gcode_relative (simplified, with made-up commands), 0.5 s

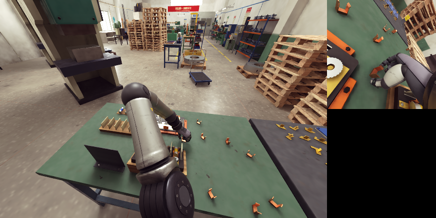R 10 -535 875, 0 0 -100, -98 20 0, 25, tips 13 13 104, 13 66 106, 5 37 62, -8 34 56. Base. Head -80 38. Camera 65 -88 1456, 14 -78 -62, -98 -17 0

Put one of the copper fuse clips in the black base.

G91 G1 X-0.3 Y0.1 Z-0.4 A0.0 B0.0 C0.0 S16.6
M100 (thumb) -0.1 5.3 -0.4
M100 (index) -0.7 -6.0 -1.0
